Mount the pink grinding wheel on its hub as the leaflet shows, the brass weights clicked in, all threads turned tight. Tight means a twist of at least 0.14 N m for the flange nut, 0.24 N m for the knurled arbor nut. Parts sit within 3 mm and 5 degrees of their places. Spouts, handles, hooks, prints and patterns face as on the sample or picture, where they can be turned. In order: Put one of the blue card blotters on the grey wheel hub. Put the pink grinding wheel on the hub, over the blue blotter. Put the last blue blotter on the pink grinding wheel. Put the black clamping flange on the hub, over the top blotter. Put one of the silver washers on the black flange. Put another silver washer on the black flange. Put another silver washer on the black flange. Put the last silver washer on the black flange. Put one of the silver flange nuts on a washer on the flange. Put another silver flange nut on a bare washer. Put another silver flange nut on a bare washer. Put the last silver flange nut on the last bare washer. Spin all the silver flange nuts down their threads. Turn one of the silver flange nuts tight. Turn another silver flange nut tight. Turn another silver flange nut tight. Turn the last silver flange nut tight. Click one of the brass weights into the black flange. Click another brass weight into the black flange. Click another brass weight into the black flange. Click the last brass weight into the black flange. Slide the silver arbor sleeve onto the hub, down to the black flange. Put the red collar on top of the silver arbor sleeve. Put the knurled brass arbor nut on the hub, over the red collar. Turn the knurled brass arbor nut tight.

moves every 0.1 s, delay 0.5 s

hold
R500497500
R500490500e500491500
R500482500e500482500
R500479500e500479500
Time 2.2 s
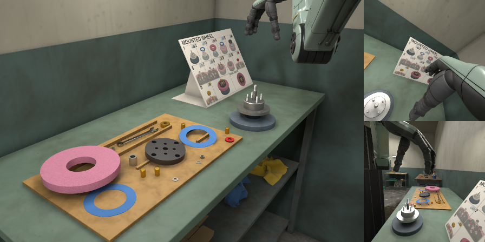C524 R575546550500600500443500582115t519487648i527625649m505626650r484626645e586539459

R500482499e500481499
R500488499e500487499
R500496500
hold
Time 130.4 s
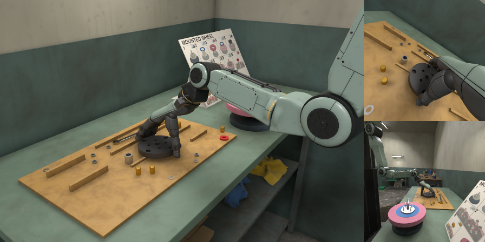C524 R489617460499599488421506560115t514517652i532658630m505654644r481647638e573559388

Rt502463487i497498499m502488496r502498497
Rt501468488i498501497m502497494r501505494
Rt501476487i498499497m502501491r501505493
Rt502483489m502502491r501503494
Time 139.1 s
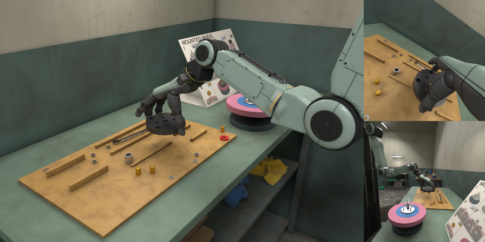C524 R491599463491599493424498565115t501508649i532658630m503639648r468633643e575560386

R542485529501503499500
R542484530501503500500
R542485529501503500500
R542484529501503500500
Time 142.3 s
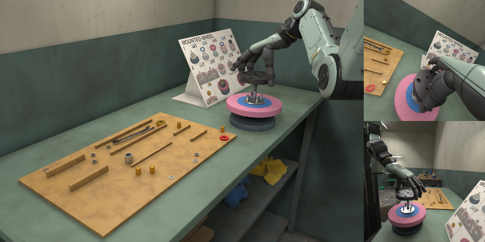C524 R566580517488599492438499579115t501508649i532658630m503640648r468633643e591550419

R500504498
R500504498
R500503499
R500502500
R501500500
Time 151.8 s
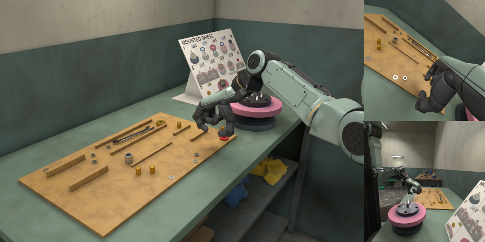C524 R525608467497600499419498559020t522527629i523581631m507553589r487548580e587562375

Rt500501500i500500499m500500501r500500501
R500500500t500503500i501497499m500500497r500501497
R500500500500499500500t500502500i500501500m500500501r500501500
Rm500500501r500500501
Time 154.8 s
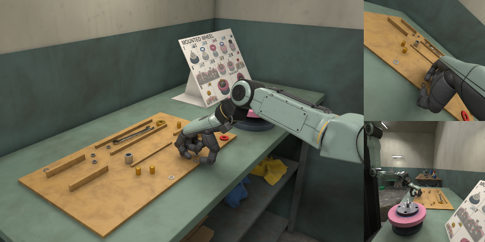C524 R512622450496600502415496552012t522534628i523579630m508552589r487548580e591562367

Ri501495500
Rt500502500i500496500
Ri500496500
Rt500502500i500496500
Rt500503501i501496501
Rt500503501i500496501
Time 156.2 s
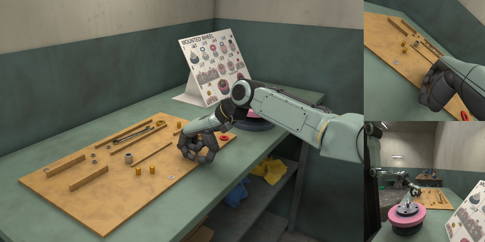C524 R512622450496600502415496552001t522540629i524568631m508552589r487548580e591562367

Rm500500496r500501497
hold
Rm500501497r500501497
hold
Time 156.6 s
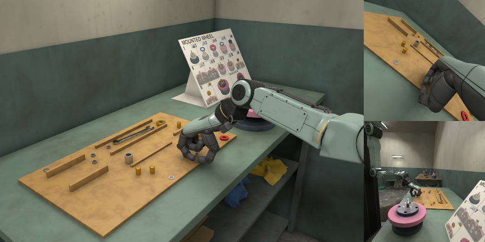C524 R512622450496600502415496552001t522540629i525567631m508552584r487549575e591562367

R501499500
R501493501m500501499r500501499
R504483506500499500500
R509473515500498500500t500503499i500497498m500500501r500501500
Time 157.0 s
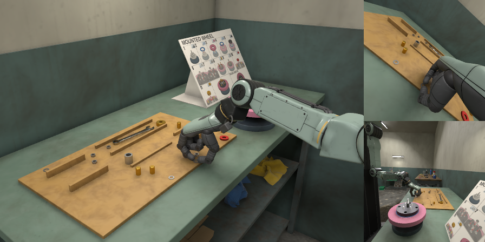C524 R512622450496600502415496552001t522540629i525567631m508552580r487549572e591562367

R516470524500497500500m500499502r500500502
R521471532500497499500m500499503
R524474538500496499500r500499502
R526478541499496499500
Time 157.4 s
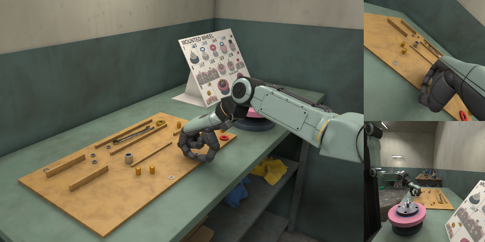C524 R512620451496600502414496552001t522540629i524567631m508553578r487550570e591562367

R527480541499496499500i501497498
R527480541500495499500t501505498i501496498m500501499r500500499
R527481541500496499500m500501498r500501498
R527481541500496498500
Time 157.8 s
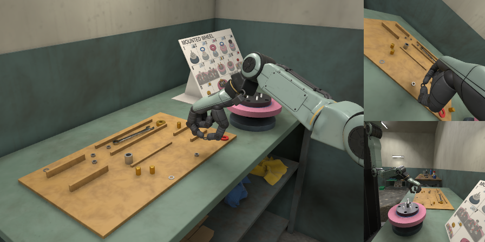C524 R520607462496600502412496548001t522540629i524567631m508553580r487551571e588562372

R527480540500496498500m500500498
R527480540500496499500r500500499
R527480540500496499500
R527481540500496499500
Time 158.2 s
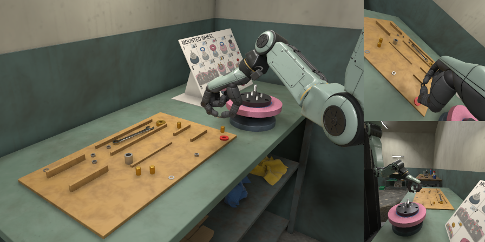C524 R532598480496600501409496541001t522540629i525567631m508553580r487550571e584560388

R527481541500495499500
R527481541500495499500
R526485540500496499500
R526492539500496499500
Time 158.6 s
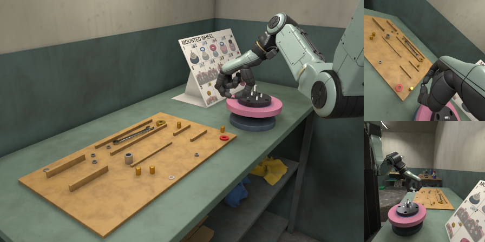C524 R544589499498600501406498535001t522540629i525567631m508553578r487551570e584555407

R523503535500497499500
R518519526501498499500
R511528516501498499500
R505524507
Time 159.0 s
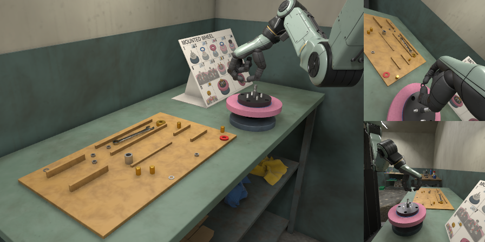C524 R556581517499600500404499528001t522540629i525567631m508553578r487551569e588545427

R501514502
R499507499t500505498
Rt500504499i500497499m500500501r500500501
Rm500500502r500499502
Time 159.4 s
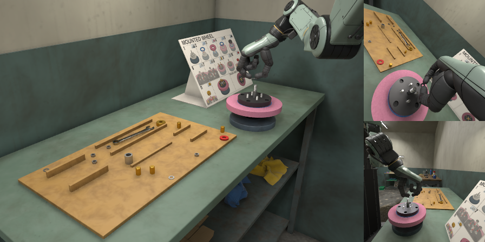C524 R565584530499600499403500524001t522540629i525567631m508553578r487551569e592532442

Rt500504498m500499503r500499503
hold
hold
hold
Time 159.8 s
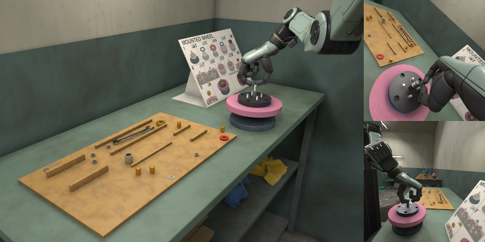C524 R566591532500600500403500523001t522540629i525567631m508553578r487551569e593530444

R500504500
R499508501
R499510501
R499511501
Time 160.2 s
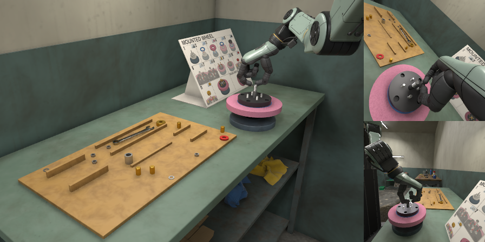C524 R566591532500600500403500523001t522540629i524568632m508552581r487550572e593530444

R500509501
R500507500
R500506500
R500507500
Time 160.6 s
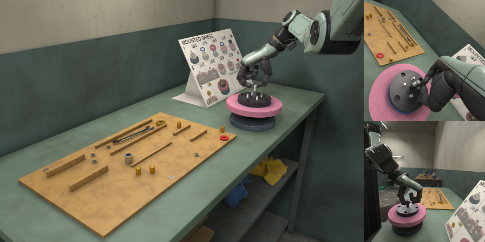C524 R566593532500600500403500523001t522540629i524568632m508552581r487550572e593530444

R500505500
hold
hold
hold
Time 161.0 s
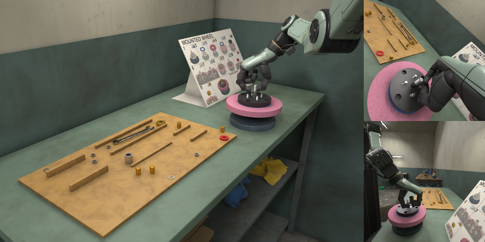C524 R566597532500600500403500523001t522540629i524568632m508552581r487550572e593529445

Rt500501500i500498499m500500501
Rt500499500i500499500m500500501
Ri500501500m500500499
Rt500499500m500500499
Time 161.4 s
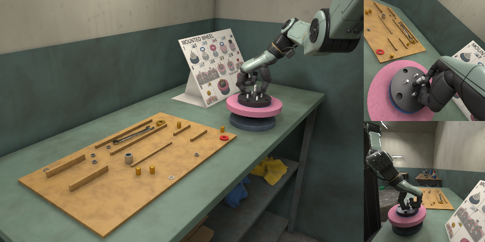C524 R566599532500600500403500523001t522540629i524568632m508552581r487550572e593529445

Rt500498500i499504500m500500501r500500502
Rt500495500i499508499m500500505r500499504
Rt500494500i499508499m500500503r500499505
Rt500497500m500500506r500499505
hold
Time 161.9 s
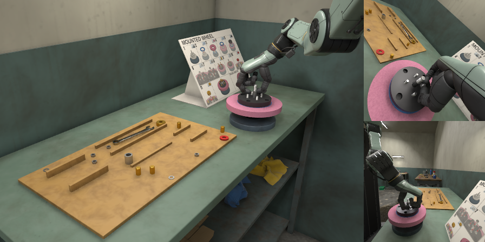C524 R566599532500600500403500523001t522540629i524567632m508552581r487550572e593529445

Rt501501500m500500504r500500502
hold
Rt500501500
hold
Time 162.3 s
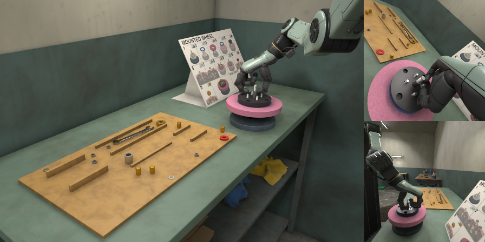C524 R566599532500600500403500523009t522535629i524575631m508552584r487549576e593529445

hold
R500493500t500498500i500502500
R499485500
R499474499
R497468495500499501500
R487477481500497501500
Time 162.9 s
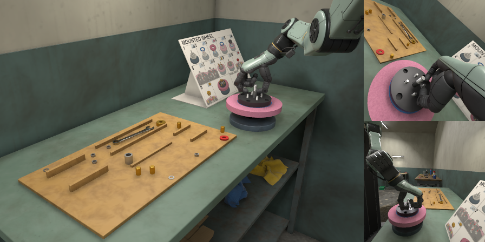C524 R566599532500600500403500523010t522536629i523577631m508552589r487549579e593529445

R476493466499496500500
R470504459499495500500
R469509458500494500500
R469512457499494501500
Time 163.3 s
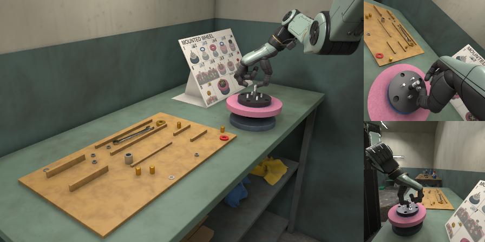C524 R566590532500600500403500523012t522534629i523579631m508552589r487549579e592530444

R470512458499494501500
R471512458499494501500
R470512458499495500500
R470512458499495500500
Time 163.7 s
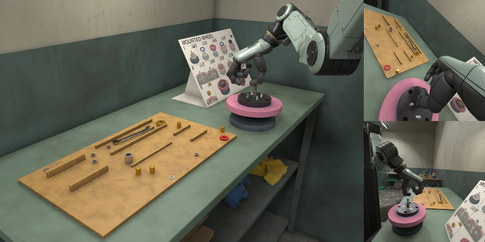C524 R557587520500600500402499518012t522534629i523579631m508552589r487549579e589540434

R470511458500494501500
R471511459500494501500
R471512459499495501500
R470512459499495501500
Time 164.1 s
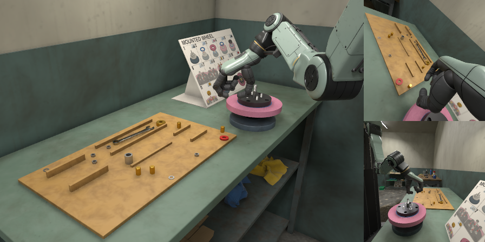C524 R544592501499600500400499509012t522534629i523579631m508552589r487549579e584550419

R470511459499494501500
R471511459500494501500
R471511458500495501500
R471511458499495501500
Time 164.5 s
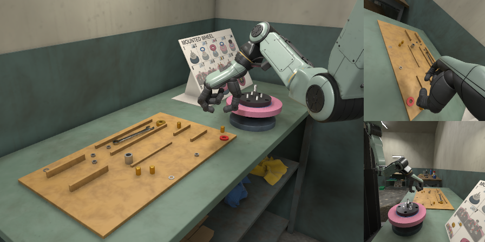C524 R529597480499600501400499499012t522534629i523579631m508552589r487549579e581556405

R471511459499494501500
R471512459500494501500
R471514460500495501500
R474517464499496501500
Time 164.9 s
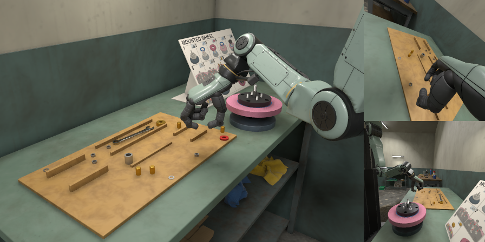C524 R515603461499600500400499491012t522534629i523579631m508552589r487549579e580559393

R478519469499496501500
R486517481
R494514491500499501500
R499508498
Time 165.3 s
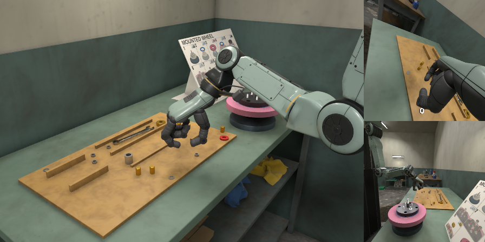C524 R502608442498600500402498482012t522534629i523579631m508552589r487549579e580561383

R500502500
hold
hold
hold
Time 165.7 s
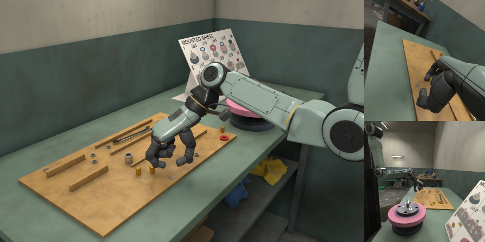C524 R494615431498600500403498478012t522534629i523579631m508552589r487549579e581561379

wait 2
R500503499
R500506497
R501510496499499500500
R501512496
R500509498
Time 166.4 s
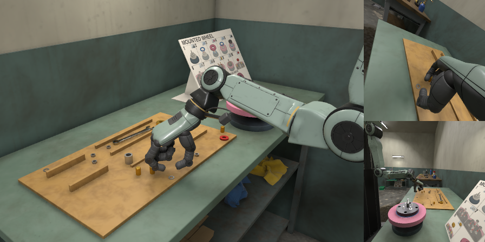C524 R494617431497600500403497478012t522534629i523579631m508552589r487549579e581562379

R500506499
hold
hold
hold
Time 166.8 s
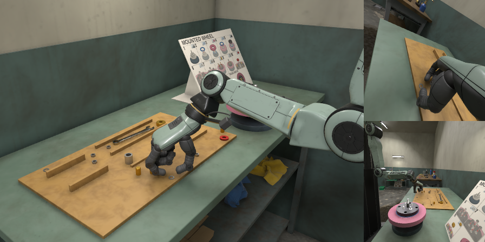C524 R494619430498600499403497477012t522534629i523579631m508552589r487549579e581562378

Rt500504500i500497500
Rt500505500i500495500
hold
Ri500495500
Ri500495500
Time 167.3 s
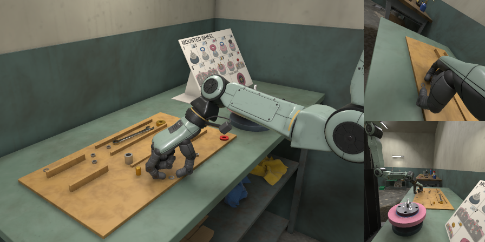C524 R494622429497600499403497477012t522534629i523579630m508552589r487549579e581562378

Rt500501500
Rt500502500i500495500
Rt500503500i500496500
Rt500504500i500496500
Rt501500500i500499500
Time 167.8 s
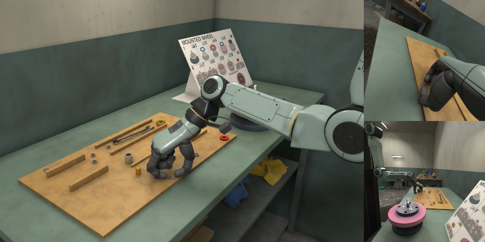C524 R494622429497600499403497477005t522538628i524574630m508552589r487549579e581562378

Rt500501499i500498499m500500499r500500498
Rt501502498m500500496r500500496
Rt500504499i500496499
Rm500500496r500500496
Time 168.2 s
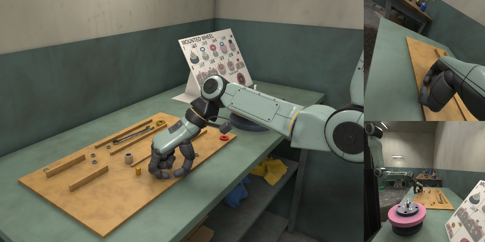C524 R494622429497600499403497477001t522540629i524568630m508552589r487549579e581562378

Rm500500496r500500497
Rm500500496r500500497
Rm500500496r500501497
hold
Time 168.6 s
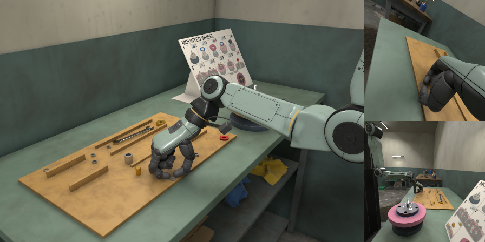C524 R494622429497600499403497477000t522541628i525568630m508552588r487549577e581562378

Ri501497498m500501497r500501498
hold
Rr500501498
R501498501
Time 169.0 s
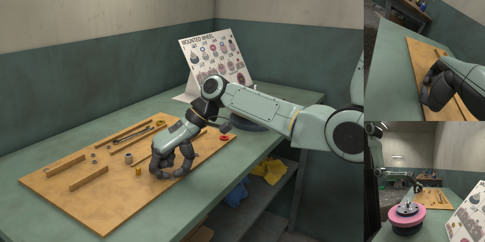C524 R494622429497600499403497477000t522541629i525567631m508552582r487549573e581562378

R501493501500501500500
R505484506500503500500t500503499i500497499
R512475514500505500500t501502499i500498499m500500501r500500501
R519473523500509500500m500500502r500499503
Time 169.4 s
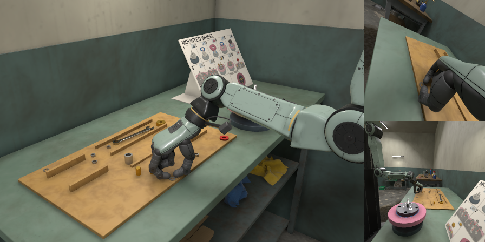C524 R494622429497600499403497477000t522541629i525567630m508553578r487550570e581562378

R525476531500512500500m500500503
R530481536500514499500t500503499i500497499
R531485538500515499500i501496499
R531487538500515499500t500504498m500500499r500501499
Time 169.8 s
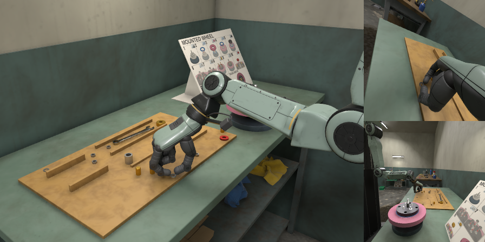C524 R495620430497600499402497478000t522541629i525568630m508553578r487551569e582562378

R532487538500515499500i501495498
R533487539501516499500m500500498r500501498
R532487540501516499500
R532487540500516498500t501505498m500500498
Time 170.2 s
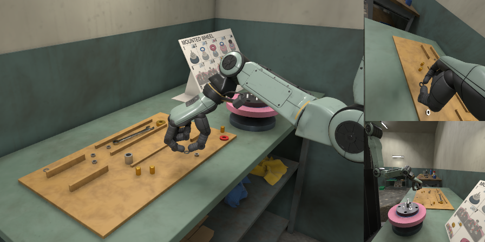C524 R506608443497600499400497496000t523541629i525568631m508553581r487550572e584562378

R532487539500515498500
R532487539500515499500
R532488539500516499500
R532487539501516499500
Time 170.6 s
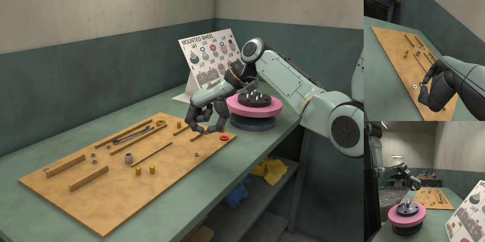C524 R520602460497600500402497519000t522541629i525567631m509553580r487551571e584561381

R531487538501515499500
R531487538500515499500
R532487539500515499500
R532487539500515499500
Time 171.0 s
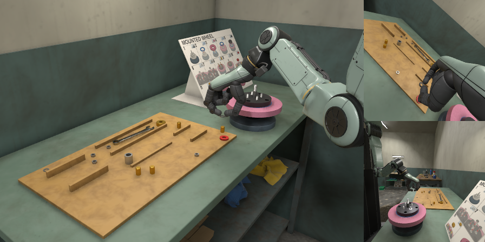C524 R533597475498600500408498539000t522541629i525567631m509553578r487551570e584560388

R531487538500515499500
R532488539501516499500
R532491539501516499500
R529500535500514499500
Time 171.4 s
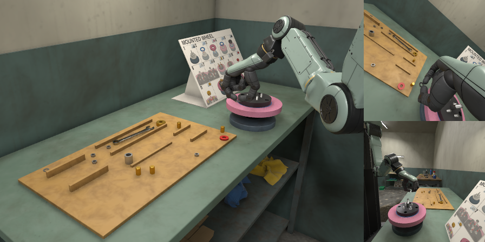C524 R549590494498600500422499562000t522541629i525567631m509553578r487551570e586558398

R525511530501512499500
R517517521501509499500
R507516509
R501511502501501500500
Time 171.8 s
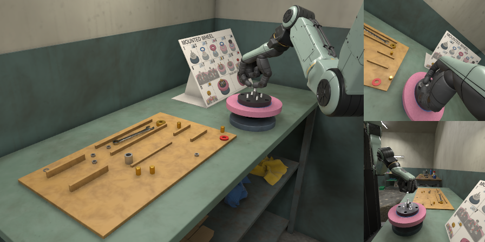C524 R561585510499600499436500577000t522541629i525567631m509553578r487551570e588554410

Rt501504499
Rt500503499i500497498m500500502r500500501
Rm500500503r500499502
Ri501497498
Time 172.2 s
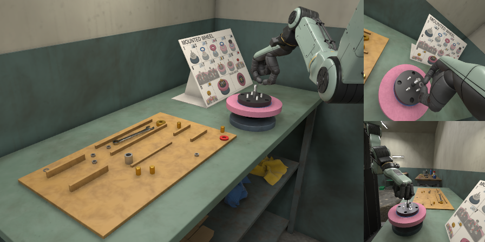C524 R574588525499600499454500589000t522541629i525567631m509553578r487551570e590550417

Rm500500502r500499502
hold
hold
R500505500
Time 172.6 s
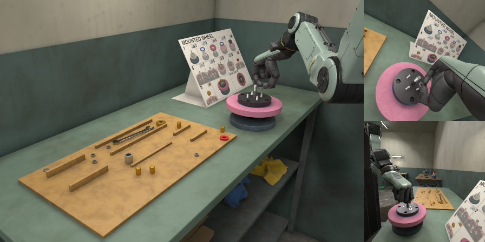C524 R575591526499600500455500589000t522541629i524567631m509553578r487551570e590551417

R500509500
R499511500500500499500
R499511500
R500509499
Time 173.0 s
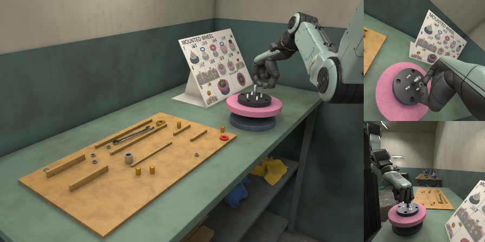C524 R574591526499600500455500589000t522541629i525567631m509553581r487550572e590551417

R500507499
R500507500
R500508500t500502499m500500501
R500507499
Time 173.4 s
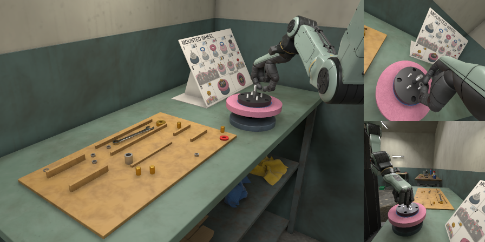C524 R574594526500600500455500589000t522541629i525567631m509553581r487550573e590551416

hold
Rm500500499
Rt501503499i500499502r500501499
R500501501500500500500m500500497r500501498
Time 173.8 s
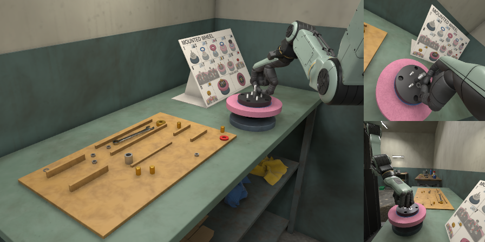C524 R574597526500600500455500589000t522543628i526564629m509553581r487550573e590551416

hold
Rm500500498r500500498
Rt500504498
R500500500
hold
